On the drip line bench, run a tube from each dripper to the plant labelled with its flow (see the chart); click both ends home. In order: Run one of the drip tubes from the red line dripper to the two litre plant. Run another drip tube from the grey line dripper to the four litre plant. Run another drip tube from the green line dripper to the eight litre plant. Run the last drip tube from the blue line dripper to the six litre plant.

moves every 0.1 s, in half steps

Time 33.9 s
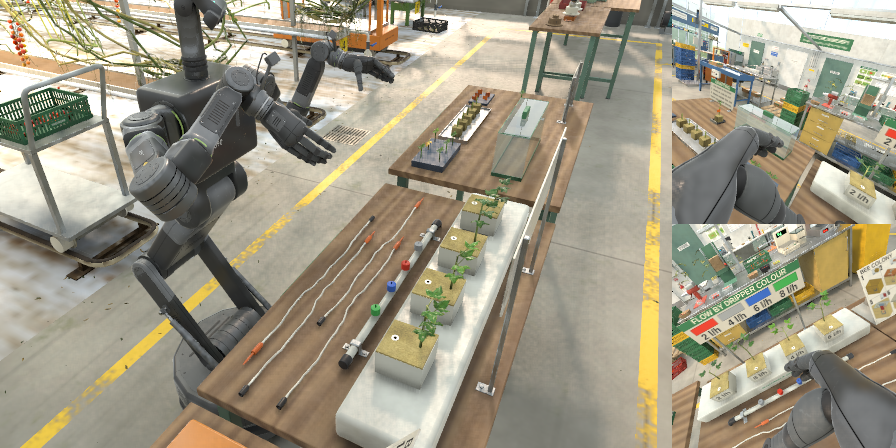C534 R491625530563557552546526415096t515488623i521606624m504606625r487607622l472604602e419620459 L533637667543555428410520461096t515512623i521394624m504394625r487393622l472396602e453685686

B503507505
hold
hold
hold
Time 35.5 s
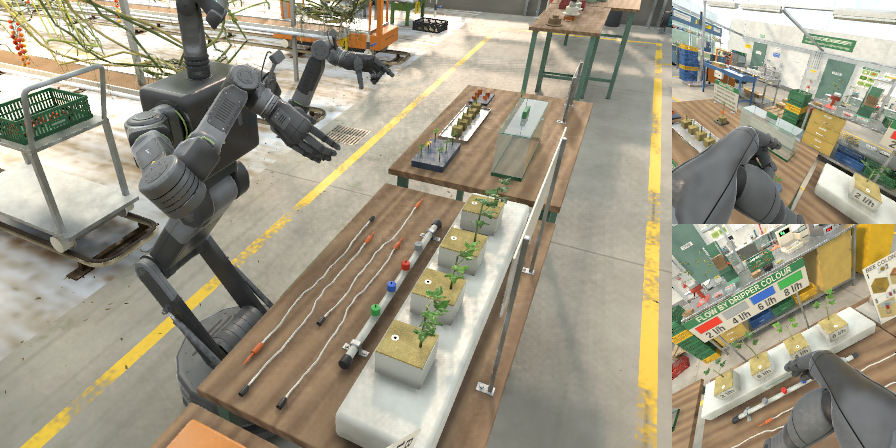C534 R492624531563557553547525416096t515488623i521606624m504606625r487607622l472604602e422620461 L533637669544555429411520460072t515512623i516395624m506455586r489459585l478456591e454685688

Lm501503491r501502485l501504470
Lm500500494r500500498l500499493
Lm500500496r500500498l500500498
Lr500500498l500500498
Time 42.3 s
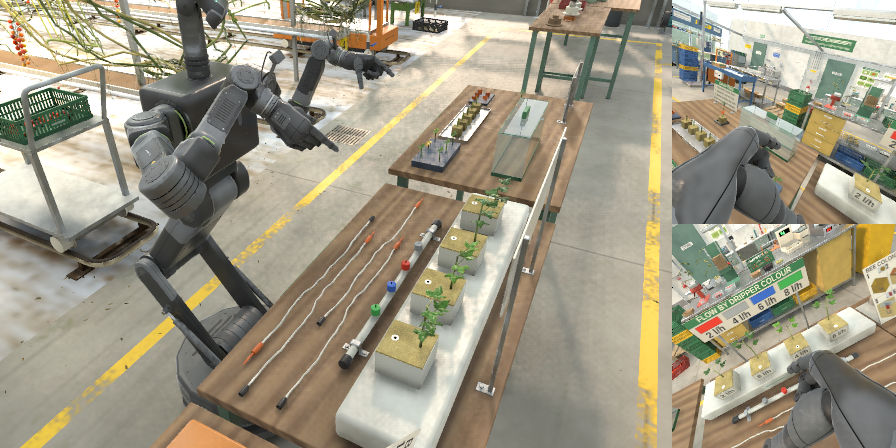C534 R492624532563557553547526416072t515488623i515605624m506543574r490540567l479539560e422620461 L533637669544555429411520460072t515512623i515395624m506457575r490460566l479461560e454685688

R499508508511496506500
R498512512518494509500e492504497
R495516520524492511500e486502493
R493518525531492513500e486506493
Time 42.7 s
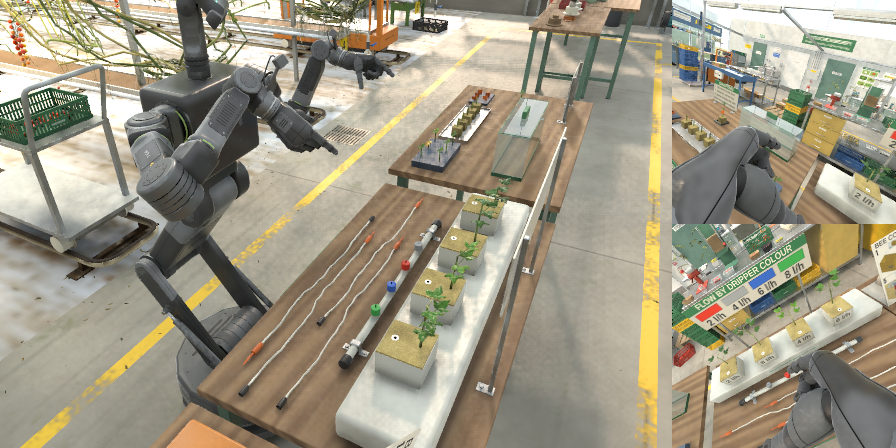C534 R491627536557553562549539422072t515488623i515605624m506543574r490540567l479539560e421621460 L533637669544555429411520460072t515512623i515395624m506457575r490460566l479461560e454685688

R491520533541490517500e485512495
R489520538548490521500e484516492
R487510542557492525500e482516491
R485504541565494527500e476518489
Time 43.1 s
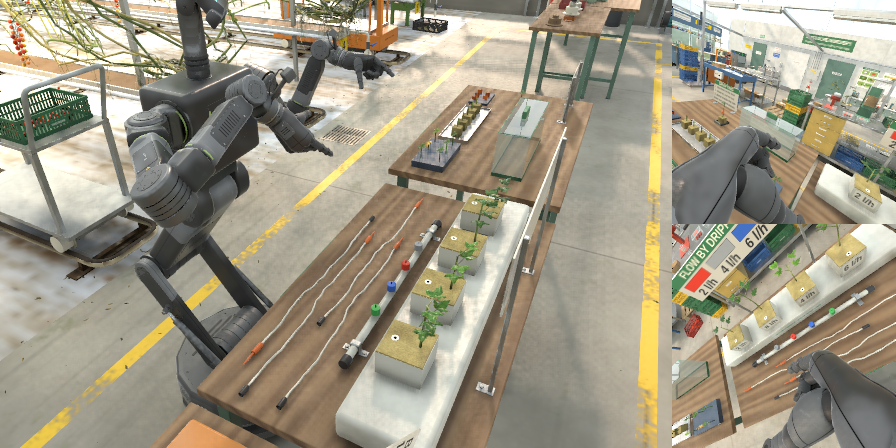C534 R489629545547536581545570444072t515488623i515605624m506543574r490540567l479539560e418624459 L533637669544555429411520460072t515512623i515395624m506457575r490460566l479461560e454685688

R485492541573496528500e471518487
R487478538580500531500e470516489
R492462529588504533500e468520489
R501450515595508538500e466526488
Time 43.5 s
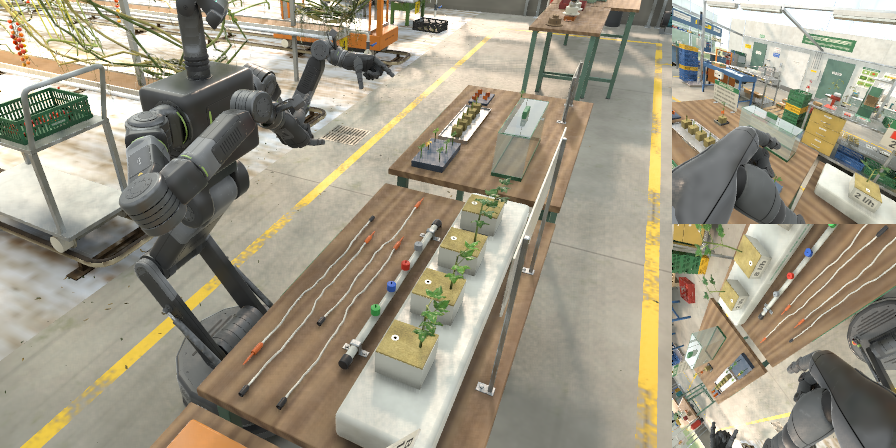C534 R486623553544496590526596491072t515488623i515605624m506543574r490540567l479539560e413627457 L533637669544555429411520460072t515512623i515395624m506457575r490460566l479461560e454685688

R514438496600514540500e465524490
R527430471606522542500e461520490
R541426444611528541500e460520492
R554432415612534542500e457524491
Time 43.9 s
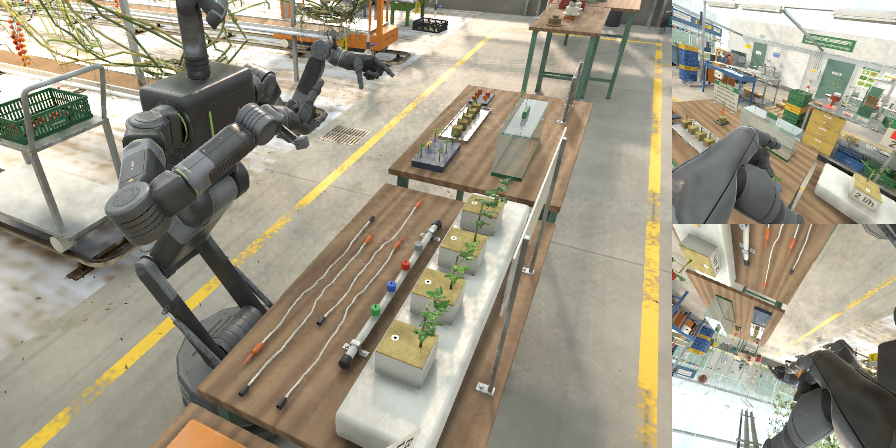C534 R493608545564454562503582557072t515488623i515605624m506543574r490540567l479539560e405631455 L533637669544555429411520460072t515512623i515395624m506457575r490460566l479461560e454685688

R564442385614540545500e460520494
R570464355614546545500e456518493
R571490330614552545500
R566520309614558545500
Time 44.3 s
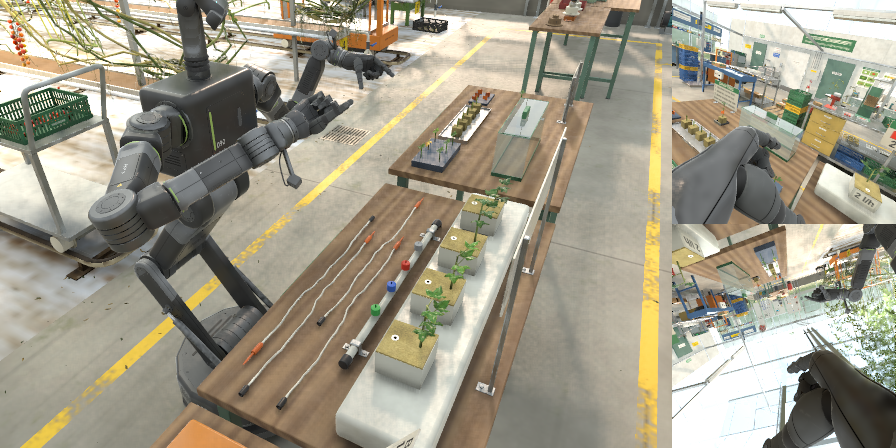C534 R508602514589455497513520597072t515488623i515605624m506543574r490540567l479539560e397634454 L533637669544555429411520460072t515512623i515395624m506457575r490460566l479461560e454685688

R552550300608560543500e458516498
R532582295604564541500e460518500
R510608298598568541500
R485628310592570541500
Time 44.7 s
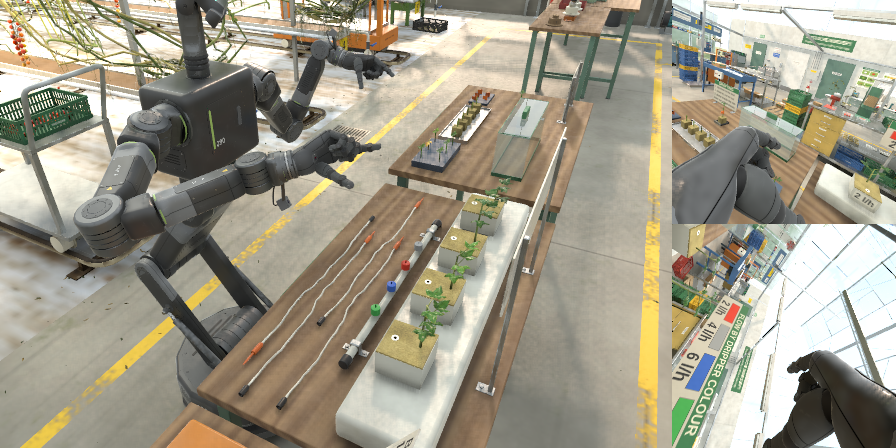C534 R513621472581504442556466576072t515488623i515605624m506543574r490540567l479539560e389637453 L533637669544555429411520460072t515512623i515395624m506457575r490460566l479461560e453685688

R460642325585570541500
R439648349580570539500
R422646373572570536500
R410640396564566535500
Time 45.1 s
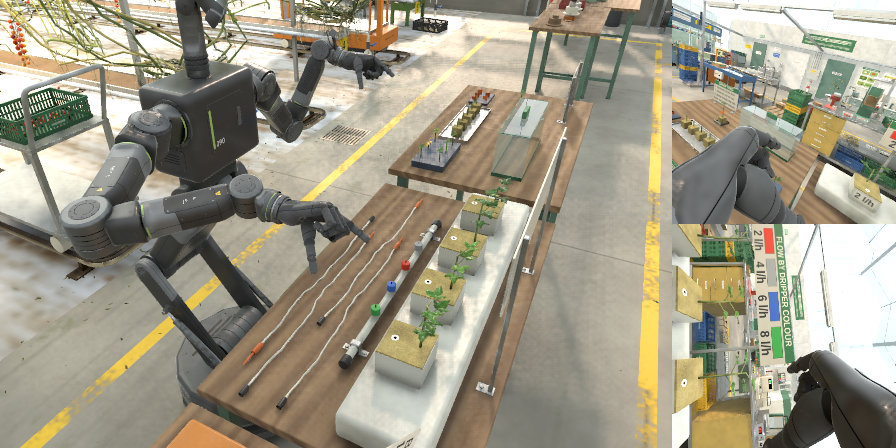C534 R499652443541556429589459519072t515488623i515605624m506543574r490540567l479539560e382637454 L533637669544555429411520460072t515512623i515395624m506457575r490460566l479461560e453685688

R402628418556562535500
R399614439550558533500
R401598456542552530500
R410582472535544527500
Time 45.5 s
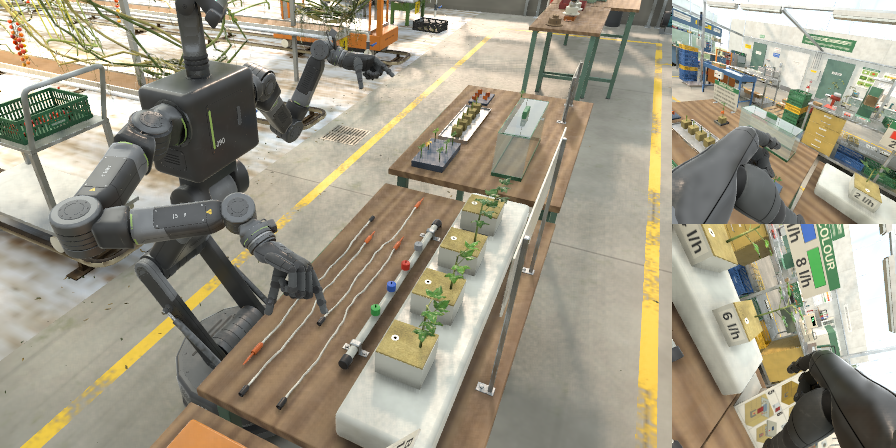C534 R478675432502582443594480473072t515488623i515605624m506543574r490540567l479539560e376638454 L533637669544555429411520460072t515512623i515395624m506457575r490460566l479461560e453685688

R421566483529538525500
R434552489524532521500
R450536493517524517500
R463524495511516510500
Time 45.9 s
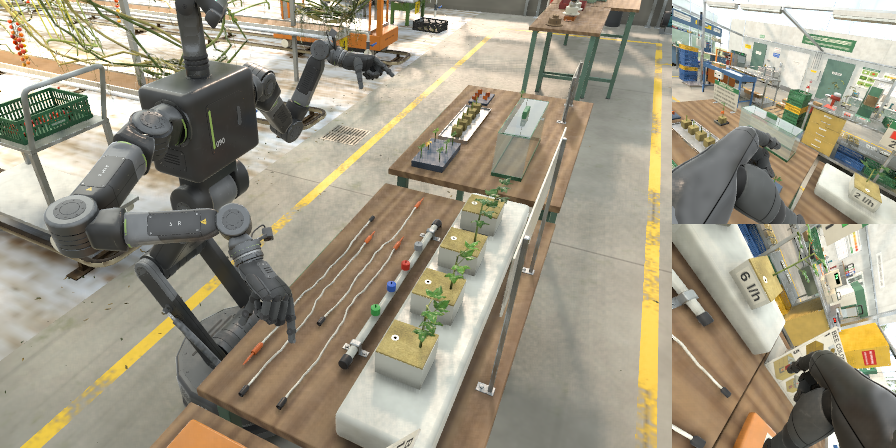C534 R464685431480589458588497453072t515488623i515605624m506543574r490540567l479539560e374637454 L533637669544555429411520460072t515512623i515395624m506457575r490460566l479461560e453685688

R479512499506510506500
R492504499
hold
R503500499
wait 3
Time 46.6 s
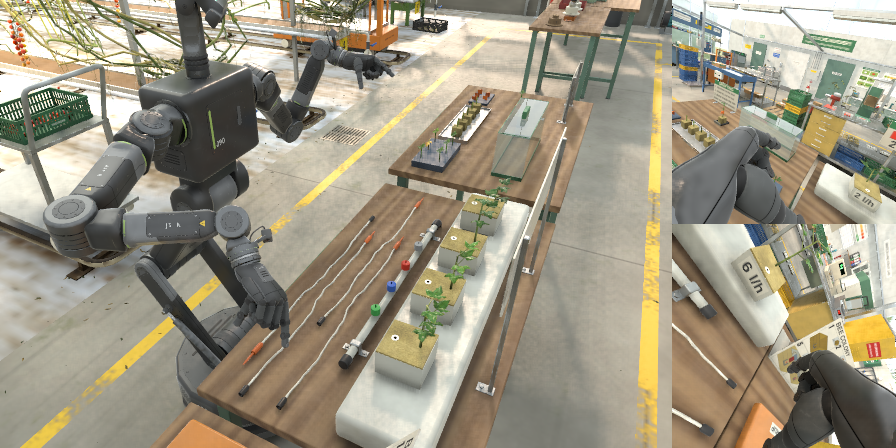C534 R462686431478589460587500450072t515488623i515605624m506543574r490540567l479539560e373637455 L533637669544555429411520460072t515512623i515395624m506457575r490460566l479461560e453685688

hold
R503500499
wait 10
R503500499t500503501i500492502 L502506488504502501500t500497501i500508502
R505504498t500508502i500486502 L503514473508504501500t500492502i500514502
R506508496t500511501i500484501 L507526451517508500500t500489501i500516501
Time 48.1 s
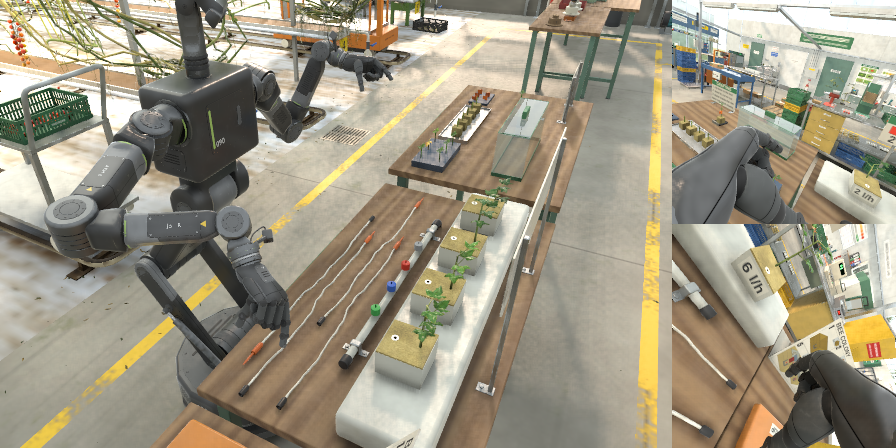C534 R463686431478589460587500450062t515493624i515595626m506543574r490540567l479539560e374638455 L533639666543558430410521462062t515507624i515405626m506457575r490460566l479461560e453685688

R508514494t500512501i500488500 L509536433525510500500t500488501i500512500
R508518494t500510500i500490500 L510544412531512502500t500490500i500510500
R511520493t500510500i500488500 L511550398535516502500t500490500i500512500
R513520494t500510500i500488500 L511552391537518503500t500490500i500512500
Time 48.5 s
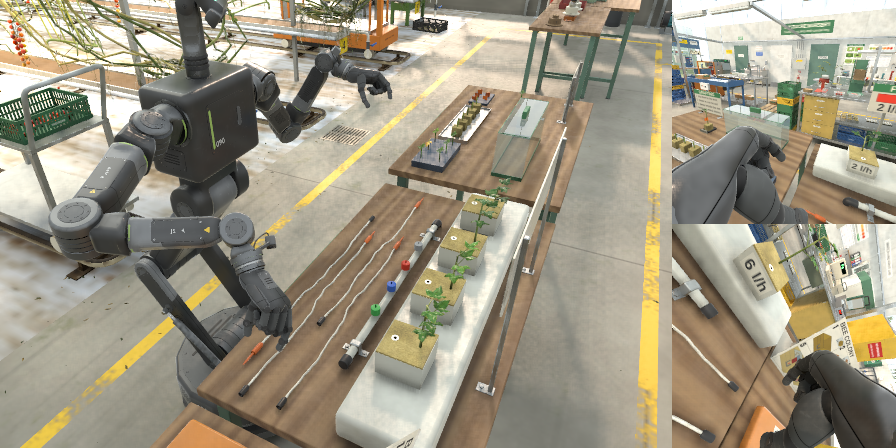C534 R464690430478589461587500450041t515506625i515580626m506543574r490540567l479539560e375639455 L535648649536572441407527477041t515494625i515420626m506457575r490460566l479461560e452685688

R513520494t500510500i500489500 L511552391540516501500t500490500i500511500
R511520493t500509500i500488500 L510550389540516501500t500491500i500512500
R510518495t500509500i500490500 L510548389538516501500t500491500i500510500
R510518495t500509500i500494500 L510546393537516503500t500491500i500506500
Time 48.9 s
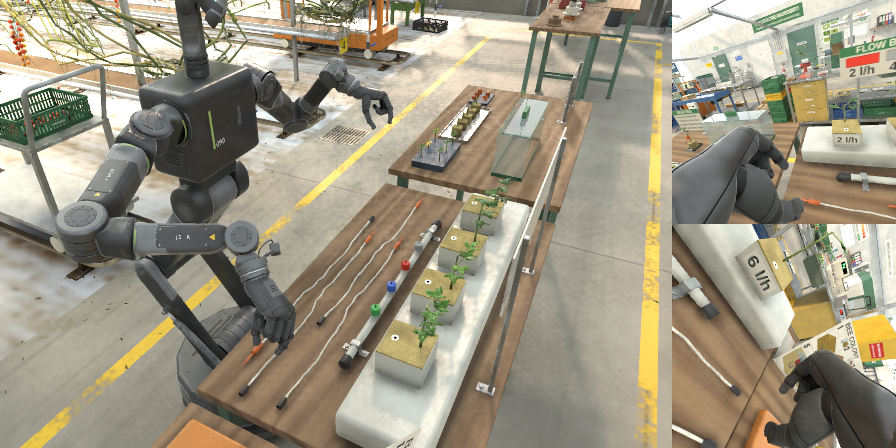C534 R466694428478589461587500450023t515517625i515567626m506543574r490540567l479539560e377641455 L537659628529586459405530495023t515483625i515433626m506457574r490460566l479461560e460678692

R510518495t500510500i500497500 L509544397535516502500t500490500i500503500
R510518495t500506499i500496499 L509544403535514504500t500494499i500504499e603448490
R510518495t501519495i503479493m500500498r500501498l500500498e513502498 L509542410533514503500t501481495i503521493m500500498r500499498l500500498e600492446
R510518495t500503500i500499500m500501500r500500499l500501500 L510542406533514503500t500497500i500501500m500499500r500500499l500499500e594528408
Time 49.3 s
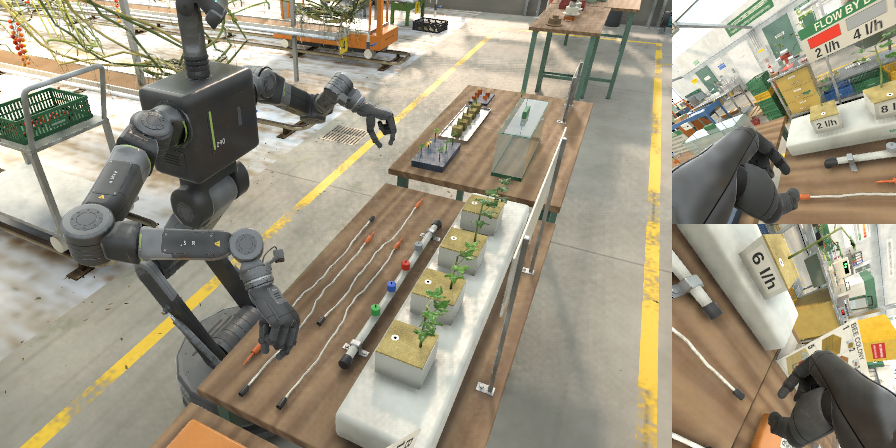C534 R468698428477589461587500450003t516531623i517555623m506543574r490540566l479539559e379643455 L538668610524594478404527511003t516469623i517445623m506457574r490460566l479461559e479669690

R511516493500500500500t501511497i501491497m500500499r500500499l500500499 L508546395535516502500t501489497i501509497m500500499r500500499l500500499
R511518493t503525490i504481490m500500498r500500498l500500498 L506552388537518503500t503475490i504519490m500500498r500500498l500500498e585520386
R508520494t500498501i499507502m500500501r500500501l500500501 L506556388537518503500t500502501i499493502m500500501r500500501l500500501e571516385
R508518496t499491503m500500501r500500501 L505560391537518503500t499509503m500500501e554518383
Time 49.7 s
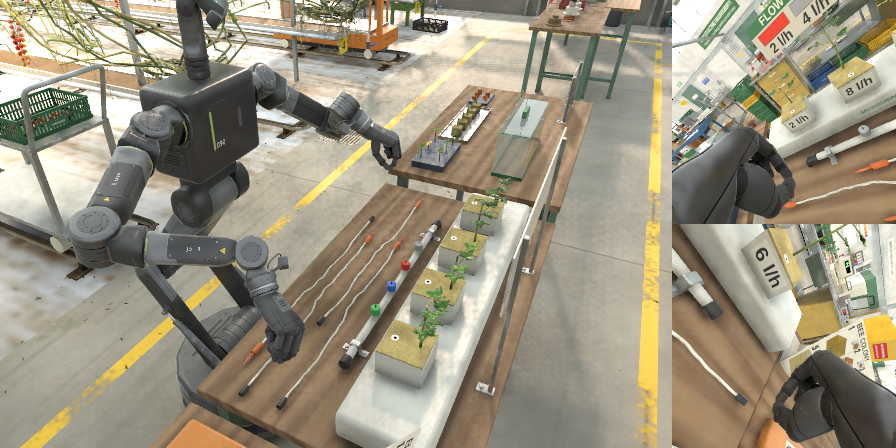C534 R470702426477589461587500450000t516538622i517554623m506544573r490540565l478539559e382644455 L540679589521598500406520528000t516462622i517446623m506456573r490460565l478461559e495674668

R510518497 L504564393538516501500e537518384
R510518497 L505570398536516500500e527514389
R510518495 L506574400534516501500
R510518497 L504576406533516503500
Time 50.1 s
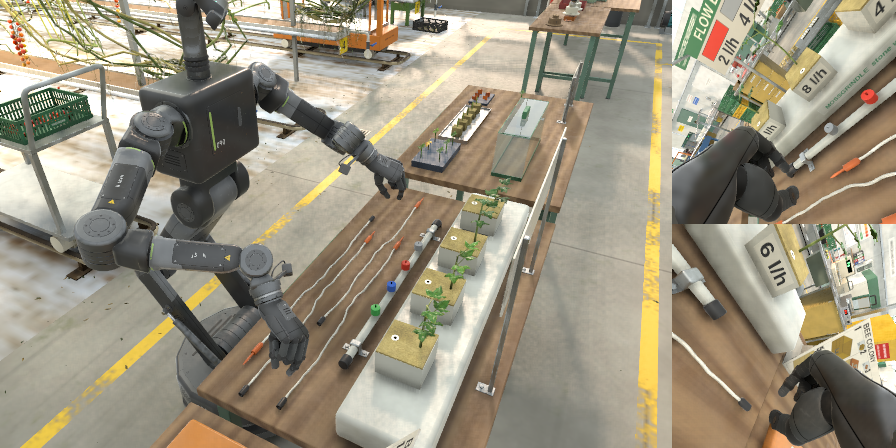C534 R472706425477589461587500450009t515529624i515564626m506544574r490540566l478539560e384646455 L541693569521595522410511542009t515471624i516436626m506456574r490460566l478461560e502677645

R508514496 L504574412531514502500
R504510499 L502570422527512501500
R504506501 L503560437522510499500
R503502503 L500542458515508501500
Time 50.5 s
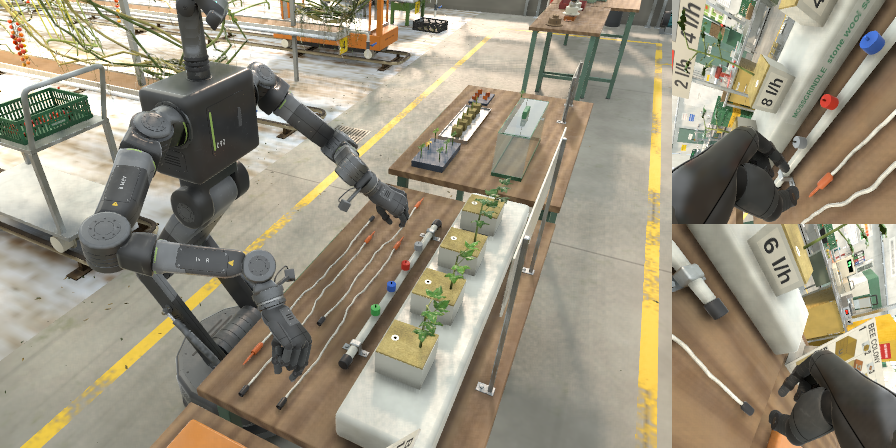C534 R473709424477589461587500450010t515529624i515564626m506544574r490540566l478539560e386647455 L542706555523590538413501550010t515471624i515436626m506456574r490460566l478461560e502678627

L502524477
L501510492502502501500
hold
L499500502
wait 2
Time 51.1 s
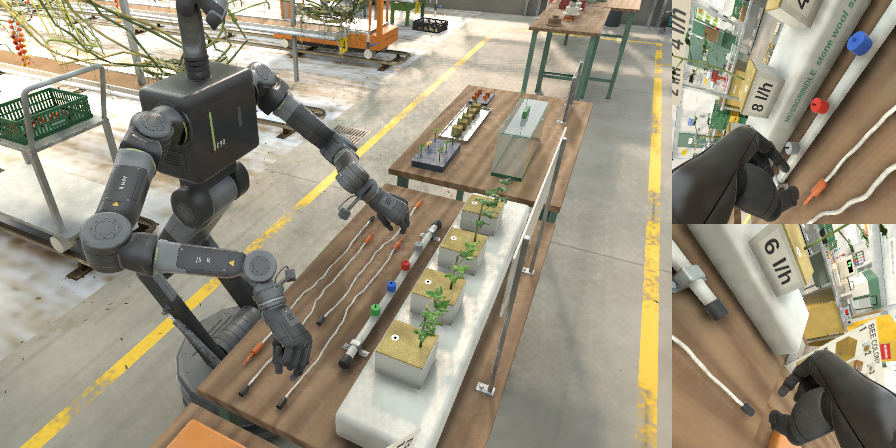C534 R474709424477589461587500450010t515529624i515564626m506544574r490540566l478539560e386647455 L542708552523589539414500551010t515471624i515436626m506456574r490460566l478461560e501678624

hold
hold
R497494503 L499496504
R496494505 L498496506
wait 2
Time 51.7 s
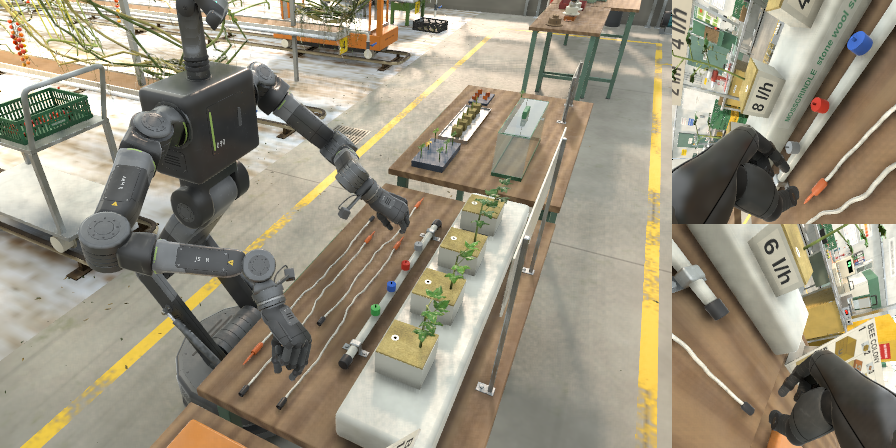C534 R473708425477589461587500450010t515529624i515564626m506544574r490540566l478539560e386647455 L542708553523589539414500551010t515471624i515436626m506456574r490460566l478461560e501678624

hold
R499508502494500504500 L499510502508500496500
R499520504484498509500 L497522501516500491500
R500536506474498514500 L496536501524498485500
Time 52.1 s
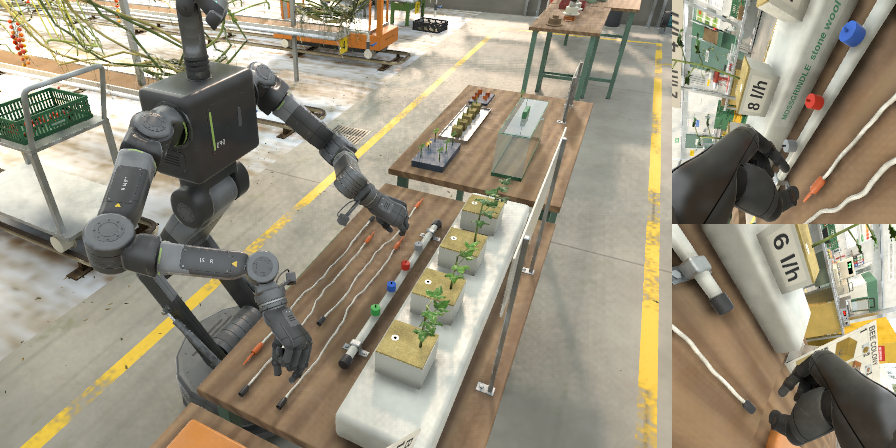C534 R473711424474585455587500451010t515529624i515564626m506544574r490540566l478539560e387648456 L542711553526585545414499551010t515471624i515436626m506456574r490460566l478461560e501679623

R500546506468498518500 L497546501530496481500
R500552506465498520500 L498552499535496479500
R499552504465498520500 L497552501535498480500
R499548504472498513500 L496546501527498484500
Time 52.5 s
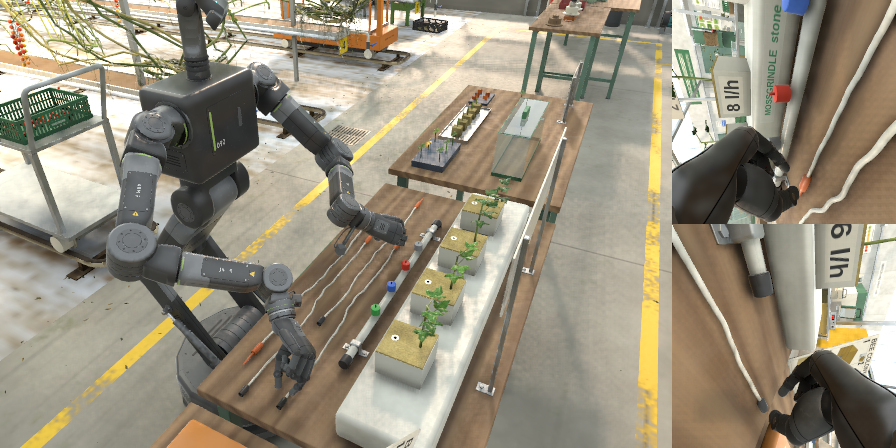C534 R473721424465569437588501452010t515529624i515564626m506544574r490540566l478539560e394656459 L542721553535569564413499549010t515471624i515436626m506456574r490460566l478461560e497680614

R499538504482498509500 L497540503517500489500e488502474
R499530504 L499532504
R499520504 L499522504501500498500
R497512501 L499514502
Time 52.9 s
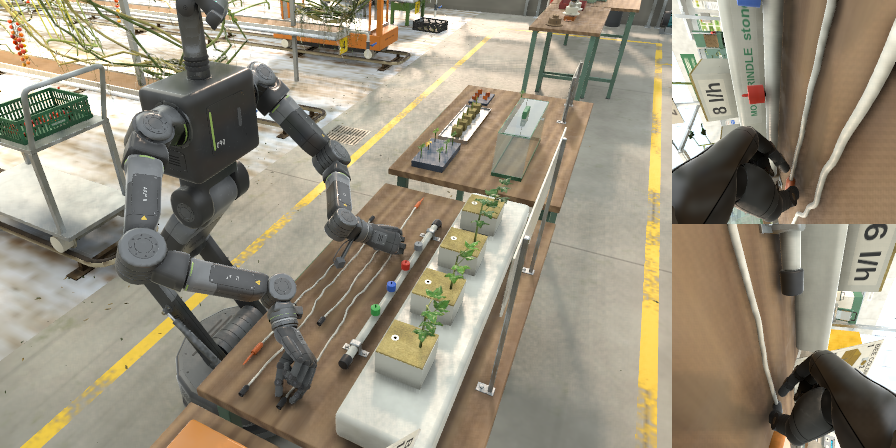C534 R473727424463565433588500452010t515529624i515564626m506544574r490540566l478539560e397660461 L542727554537564567412500548010t515471624i515436626m506456574r490460566l478461560e495681611

R499504502
hold
R501500503499500502500
hold
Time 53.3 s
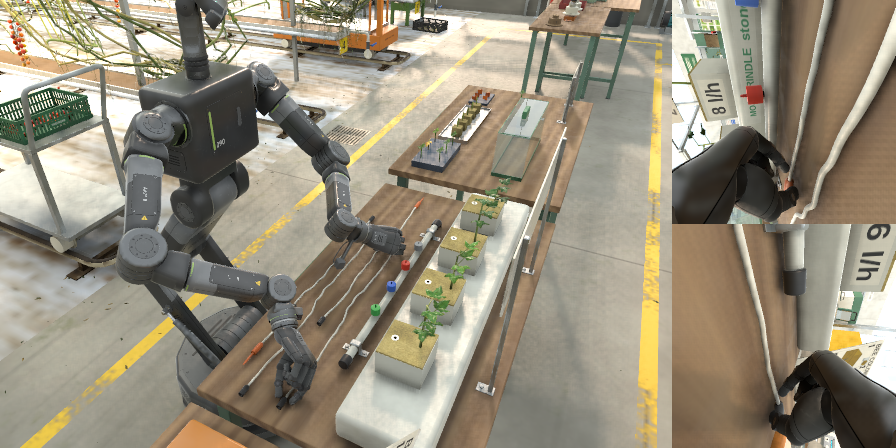C534 R473727424463564433588500452010t515529624i515564626m506544574r490540566l478539560e398661461 L542727554537564567412501548010t515471624i515436626m506456574r490460566l478461560e495681610

hold
Ri500501500 Li500499500
R500498500t500500501 L501502503
Lt501499501
hold
Rt500501500i499501500 Li499498500
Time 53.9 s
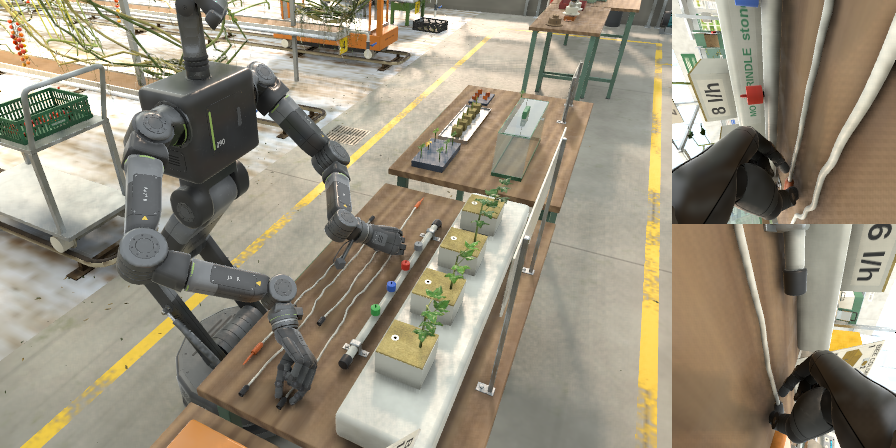C534 R473727424463564433588501452010t515529625i515564625m506544574r490540566l478539560e398661461 L542727553537564567412501548009t514471625i515437625m506456574r490460566l478461560e495681610

Rt500507499i500495500 Lt501494500i500504500
Lt501493499
Lt501492499
R497500501t500504500i501493500 Lt501494500i501506500
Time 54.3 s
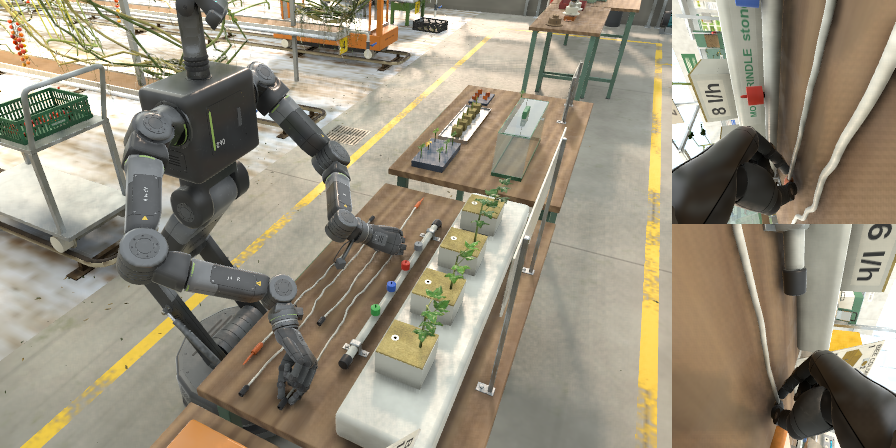C534 R473727424463564433588501452002t515535624i515561626m506544574r490540566l478539560e398661461 L542727553538564567413501548002t515464624i515438626m506456574r490460566l478461560e495681610

Rt500503500 Lt501496500i501506500
Rt500503500i501493499 Lt500496500i501507500
R497500501500500500500t500501500i501495499 Lt501498500i501504499
Rt501507497i502489496m500500499r500500499l501500499 Lt501492497i502511496m500500499r500500499l501500499
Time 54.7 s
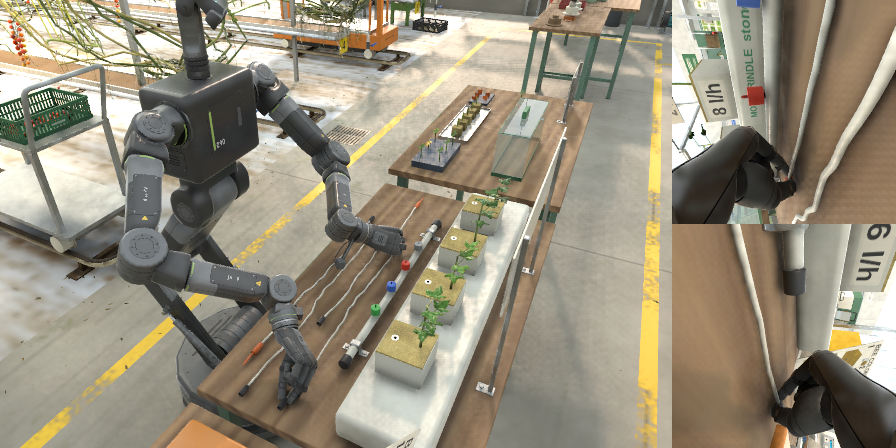C534 R473727424464564433588500452000t515536625i516558627m506544574r490540566l478539560e398661461 L542727553538564567413501549000t515462625i515440627m506456574r490460566l478461560e495681610

Rm500500498r500500498l501500498 Lm500500498r500500497l501500498
Rt501508498i502489497m500500497r500500497l500500497 Lt501490497i502512496m500500497l500500497
Li502512497
Rm500500498r500501498 Lm500500498r500499498
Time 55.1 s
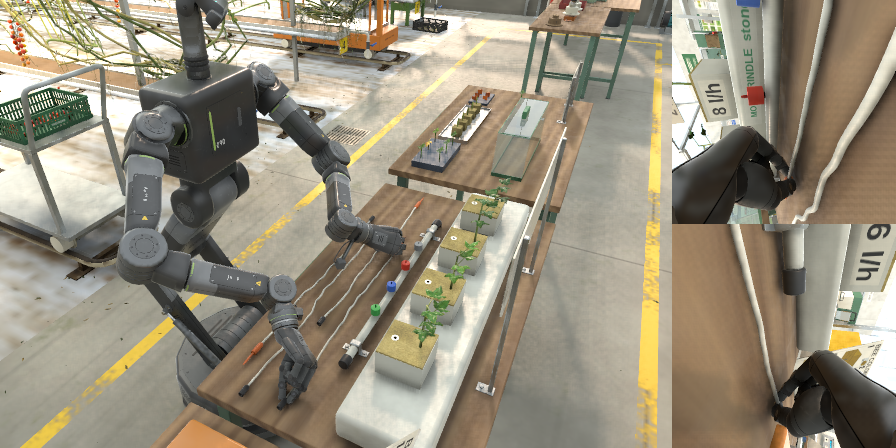C534 R473727424464564433588500452000t515537624i516556626m506544571r490540563l478539557e398661461 L542727553538564567413501549000t515461624i516441626m506456571r490460563l478461557e495681610

hold
hold
R499496504 L497498503
R499488504 L497490503
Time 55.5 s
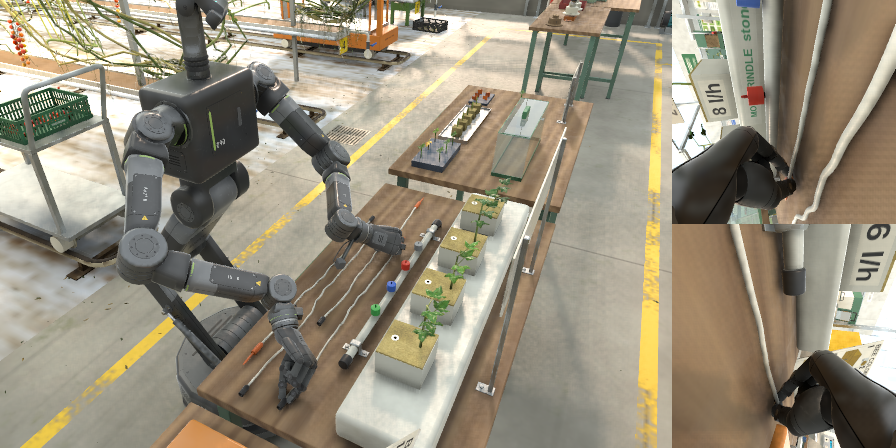C534 R473727424463564433588500452000t515537625i516556626m506544570r490541562l478539557e398661461 L542727553538564567413501548000t515461625i516442626m506456571r490459562l478461557e495681610

R500476506e496484492 L497478503
R502460511503500497500i502490497l501500499 L497462501497498501500m500500499l501500499
R504444525506502494500i501490497m500500499r500500499 L495444507490498503500r500500499
R506426536512504489500m500500498l500501498 L495428513483496505500m500500498l501499498
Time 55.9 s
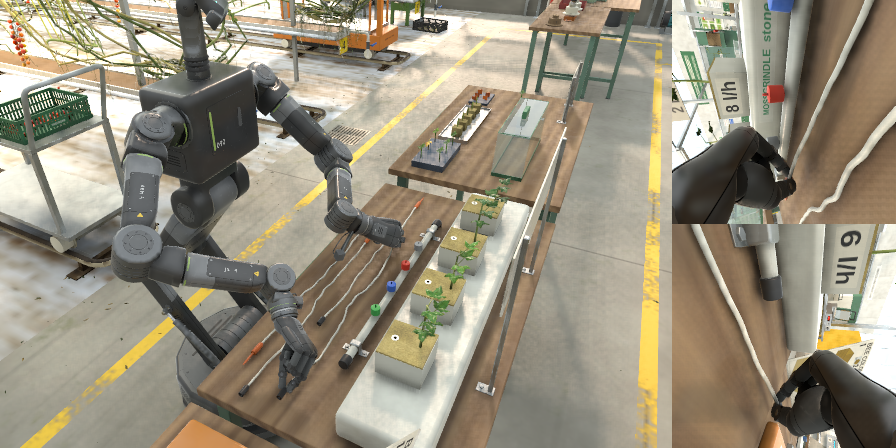C534 R473719427465567435588499452000t515537625i516555626m506544570r490541562l479539556e396657459 L541719554536567565412501548000t515461625i516443626m506456570r490459562l479461556e497680612

R507414551518504485500t501509498r500500498 L494416523476494507500r500500498
R508404560524506481500t501509497 L494406530471492509500
R510402567527508478500 L495402537466492511500e524484551
R516404569528508476500t501510497i502490497 L497404537464492511500e523482549
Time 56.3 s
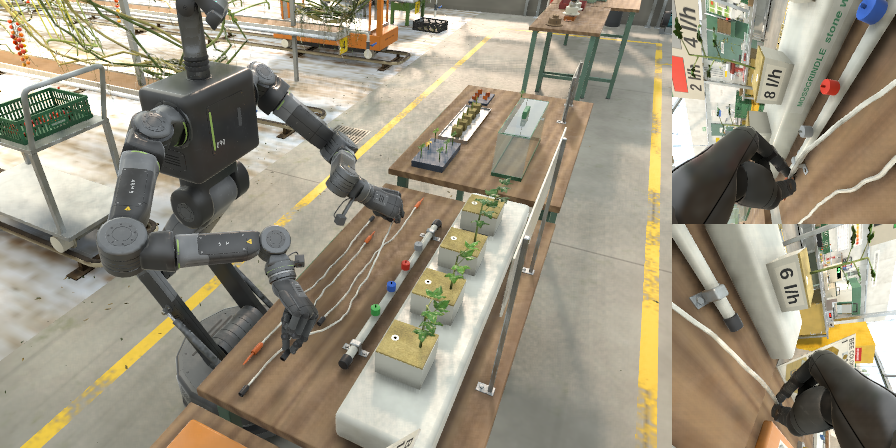C534 R476701439473581448585496448000t515537625i516554626m506544569r490541560l478540555e392651457 L540701559529581551410505543000t515461625i516443626m506456569r490459560l479460555e501677621

R523410572527508478500r500500501 L505412534467492509500
R533418575526506480500m500500501l501500501e525480496 L513420530469492510500r500500501l500500501
R546426580526506482500 L522428527471492509500m500500501
R553434583523506483500 L530436523471492509500
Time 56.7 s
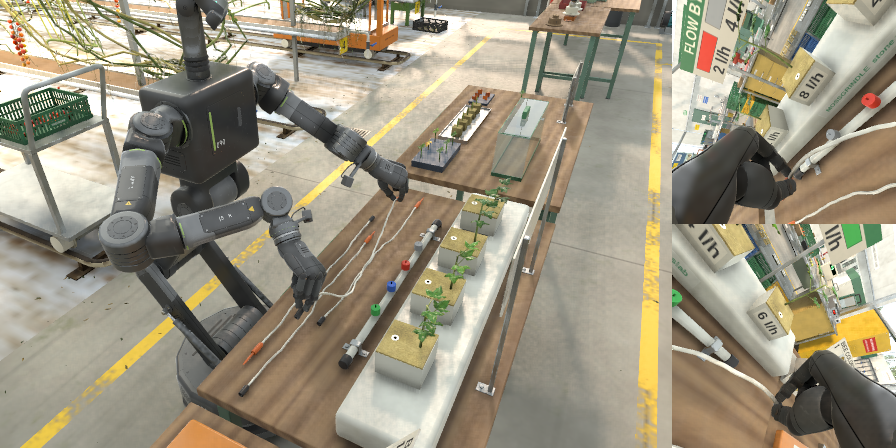C534 R483686455483592465582494443000t515537625i517554626m506544569r490541561l479540556e396648456 L543687563521592534407508537000t515461625i516443626m506456569r490459561l479460556e505675628

R559438585521506482500 L532440522474492508500m500500499
R562440583521506482500m500500499r500500499l500500499 L535442521474494508500r500500499l500500499
R562440583521506482500 L535440521474494508500
R561440585521504482500e573494522 L533440520472494507500
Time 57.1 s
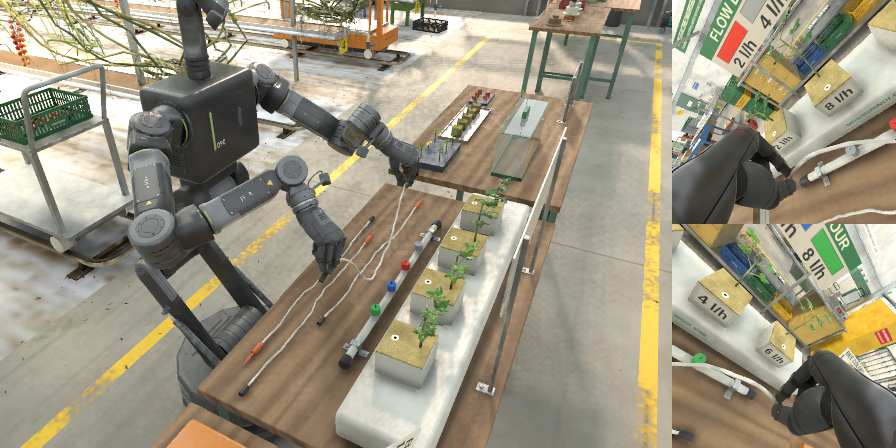C534 R496675471494598479579492439000t515537625i517554626m506544569r490541561l479540555e410648459 L550675566514598517405508531000t515461625i516443626m506456568r490459561l478460555e507672632

R561440585521504482500e574490524 L533442520472492507500
R560442583521506482500e573490528 L533444520472494507500
R562448583523506483500 L536446519474494508500
R564450582521506482500 L540450518474494508500
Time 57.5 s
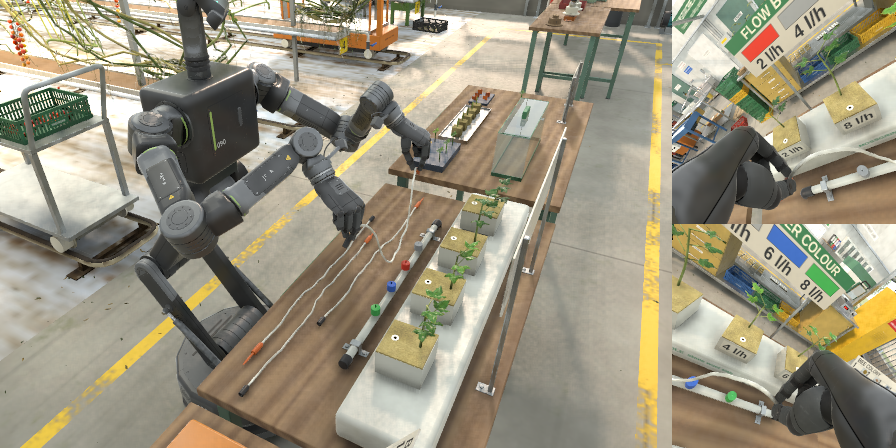C534 R509665488505600494576493435000t515537625i517554626m506544568r490541561l479540555e424647465 L557665569509600499404509525000t515461625i516443626m506456568r490459560l478460555e509669634

R569460582522504480500 L546462514472492507500
R574470579522506480500 L554474511469494508500
R581486577524506481500 L559484506469494508500
R585494577524506481500e558506552 L566492504472494507500
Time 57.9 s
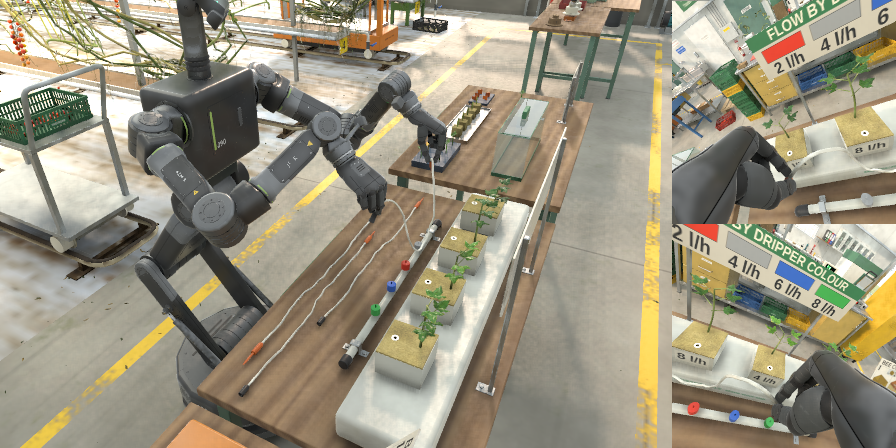C534 R525660505517598509572494431000t515537625i517554626m506544568r490541561l479540555e438648474 L568660571503598480402507519000t515461625i516443626m506456568r490459560l478460555e509667634

R586498575524506479500e553510555 L568498501472492507500
R586498575523506478500e551514560 L568500501469492508500
R586500575523506478500l500500501e549514564 L568500501469492508500
R586500575524506479500m500500501r500500501e547510565 L570500501470492506500m500500501
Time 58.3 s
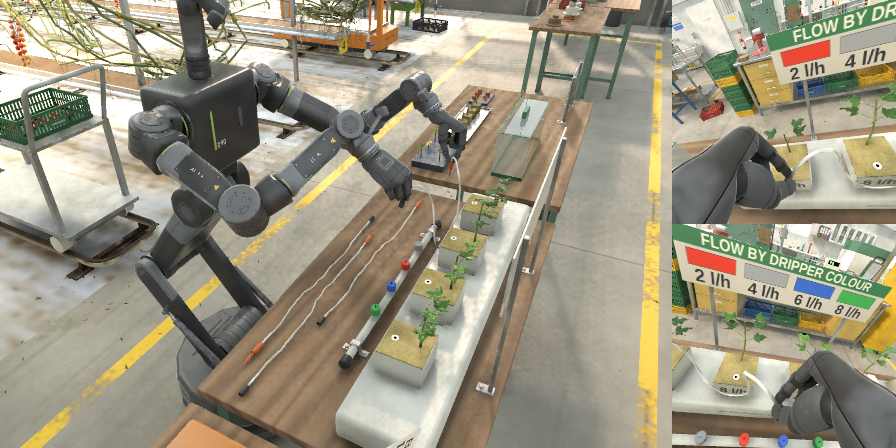C534 R543660520531592524569496427000t515537625i517554626m506544568r490541561l478540555e449649486 L582660570499592460401504513000t515461625i516443626m506456568r490459560l478460555e510666632

R585500572524506479500e542506566 L568502501472492507500r500500501l501500501
R581500571523506478500 L564506499472492507500
R575502563519504481500 L558514499475494506500m500500501
R566502553517504483500 L549524498477494505500
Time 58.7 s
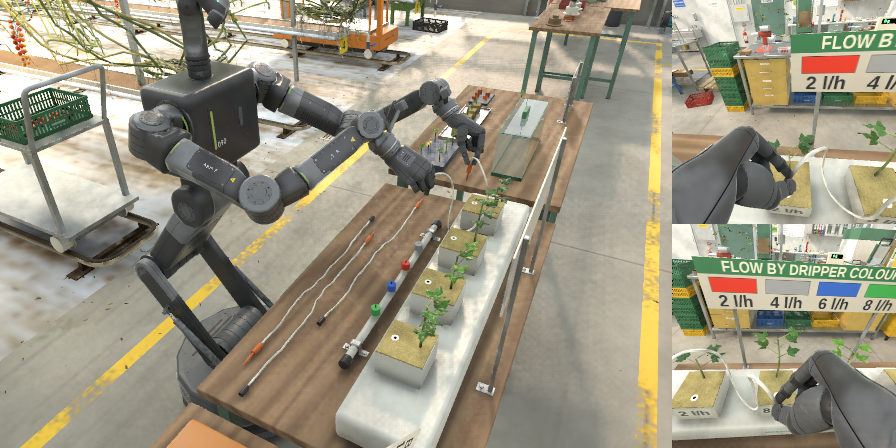C534 R560660535542583536566499425000t515537625i517554626m506544569r490541561l478540556e457650500 L595663570496583444400501508000t515461625i516443626m506456569r490459561l479460556e511663630

R556502539514504486500e523488542 L540534500482496502500
R543504528510504489500e518478526 L530542498487496502500r500500501
R532502518507502492500e514476515 L520542497491496501500
R519502511506502494500m500500501e511484512 L512532496493498502500r499500500
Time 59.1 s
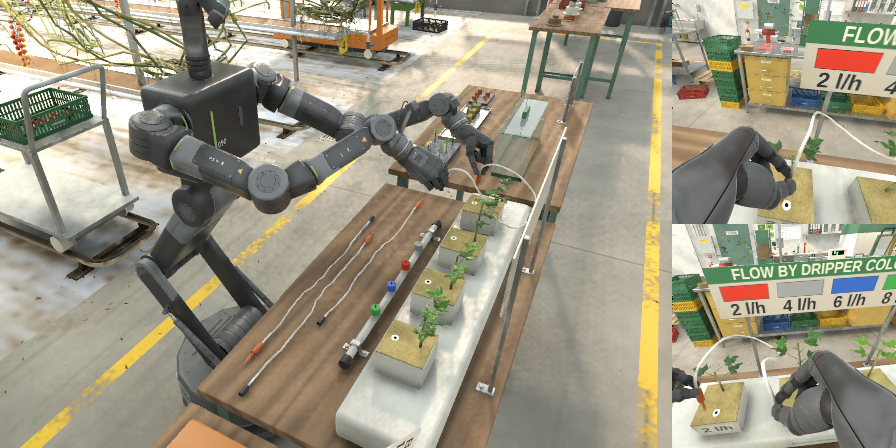C534 R569661541548578540564500423000t515537625i517554626m506544569r490541561l478540556e460647506 L601671569496578437400499506000t515461625i516443626m506456569r490459562l479460556e511664628

R511498504e506486506 L505518498m500500499r499500499
Rm500500499e504488501 L502506501l500500499
Rr499500499l501500499 Lr500500499
Rm500500498
